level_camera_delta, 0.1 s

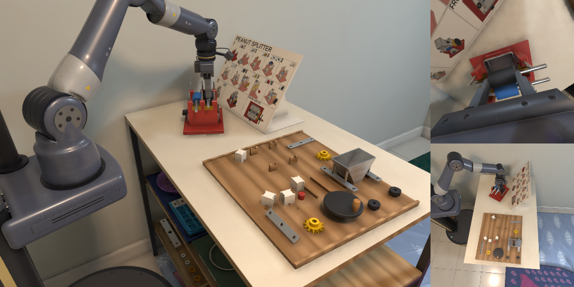R -41 446 1138, 0 100 0, 0 0 -100, 55. Base. Camera 1423, -2 51 86, 100 3 0

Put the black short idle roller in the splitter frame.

R500510500500500500490 B500500500
